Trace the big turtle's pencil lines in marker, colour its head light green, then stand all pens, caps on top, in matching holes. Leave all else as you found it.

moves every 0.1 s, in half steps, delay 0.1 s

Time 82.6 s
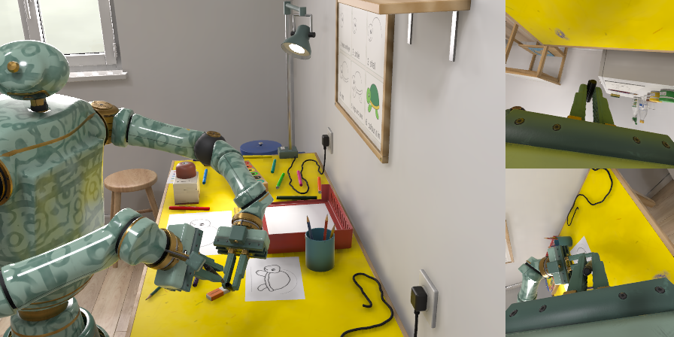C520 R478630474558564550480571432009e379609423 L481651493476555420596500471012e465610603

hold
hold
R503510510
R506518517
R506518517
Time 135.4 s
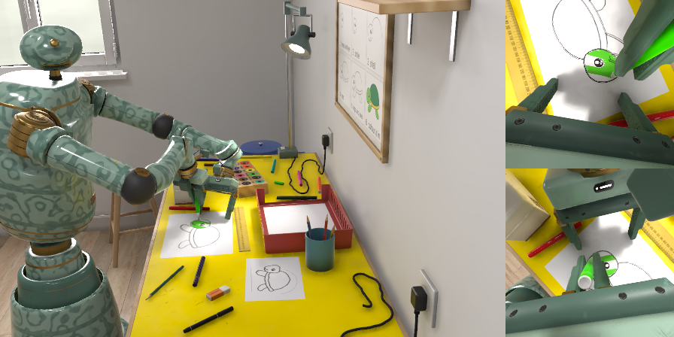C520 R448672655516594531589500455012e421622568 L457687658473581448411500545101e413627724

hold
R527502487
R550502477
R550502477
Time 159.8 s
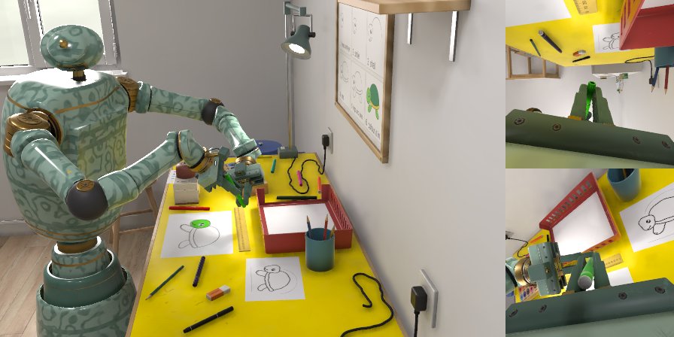C520 R483640600563572530495543410012e402614529 L485653605494540409595476483011e458614718

R505528513
R505524512
hold
hold
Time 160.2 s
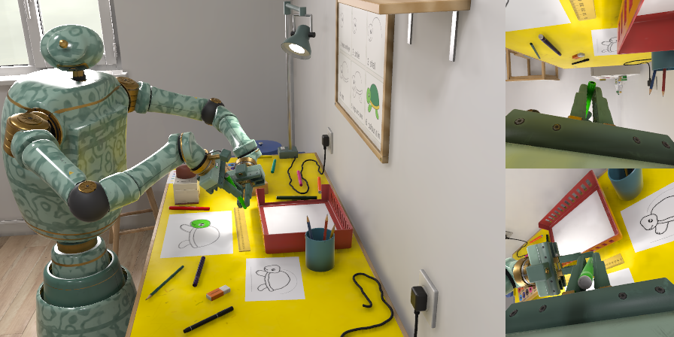C520 R484641601563572531495543410012e402615530 L486654606495541409596476483011e458614718

R500512504
R498504500
R496498498
R496494498
R496490496 L495488492496500500500
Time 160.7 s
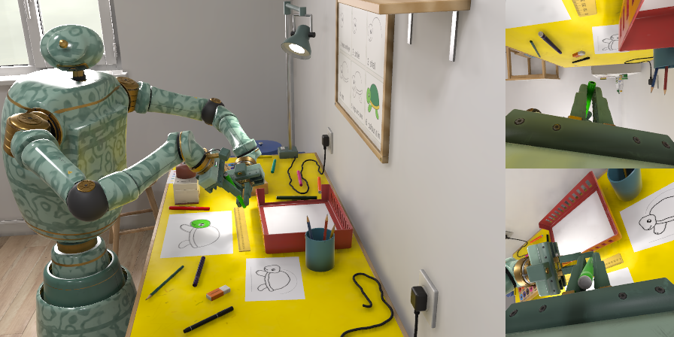C520 R483640600562572531495543410012e402614530 L485653605494540409595475483011e458614718

R493488495
R496490496
hold
hold
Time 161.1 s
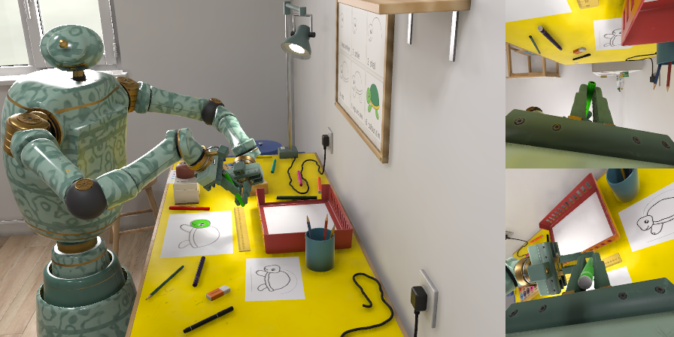C520 R483638599562572530495542410012e401613529 L484651604494539408595475483011e458614718

hold
R496496500502500500515
hold
hold
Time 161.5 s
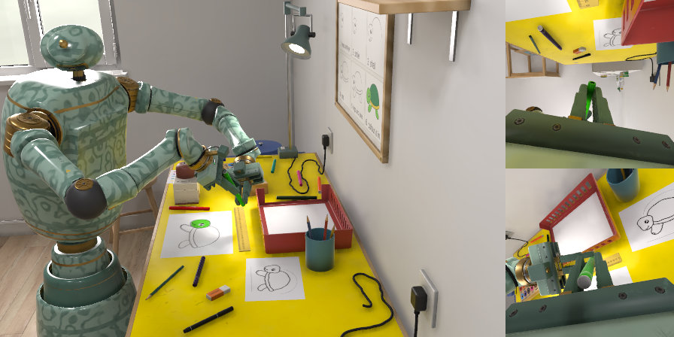C520 R483638599562572531495543410027e401613529 L484652604494539408595475483011e458614718

hold
R496496498
R483480492
R468464481498498502500 L500494502500500498500
R457466454491494507500 L511474509499498492500
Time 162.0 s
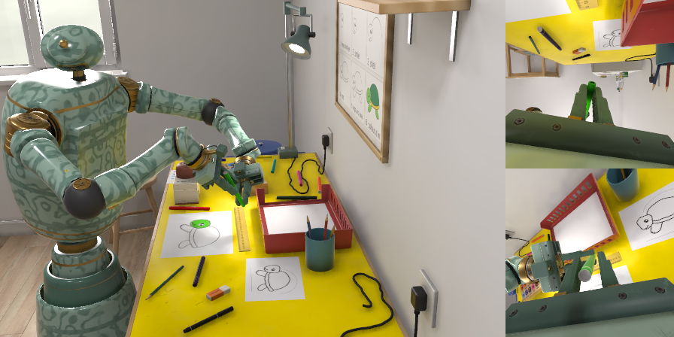C520 R481636598562572531495543410027e400612527 L485652604494539408595475483011e458614718

R458480430481488514500 L524454520500498482500
R477522414470478523500 L537432542500496466500
R498562410465472532500 L541418562499494450500
R515582412465470534500 L543418578502494441500
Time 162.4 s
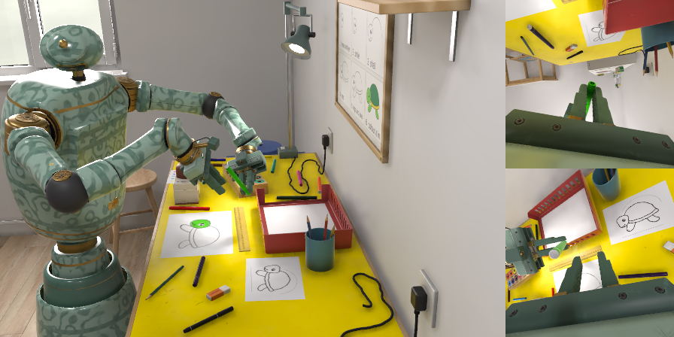C520 R473634584552582526500530405027e395604521 L489642609502539408591461485011e458607723

R521586417467470532500 L539424584507494437500
R519578430473474529500 L529436583510492439500
R517570436477476527500 L523446580512492442500
R516562442480478524500 L518454575513492448500
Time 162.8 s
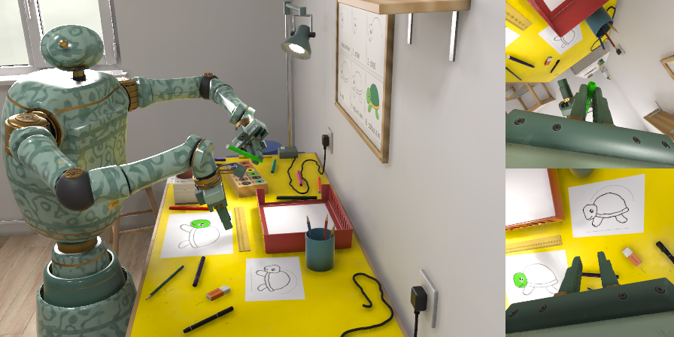C520 R477652567525596514517510402027e400605525 L498626627525537410565425487011e452593739

R515552450484482522500 L513466567515494454500
R511546457486484520500 L511472565515494456500
R512544461486484518500 L511474569517492456500
R510540463488484515500 L507474586523490447500
